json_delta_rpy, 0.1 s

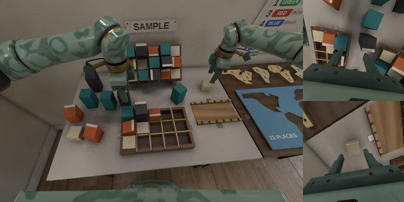R 620 -308 101, 1 0 -100, -99 16 -1, 61. L 467 98 164, 0 0 -100, 100 4 0, 62. Base. Camera 169 -1 529, 57 0 -82, -1 -100 0

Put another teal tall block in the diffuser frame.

{"left": {"position": {"x": 8.5, "y": 21.9, "z": -7.0}, "rotation": {"roll": 0.1, "pitch": 0.1, "yaw": -0.8}}}
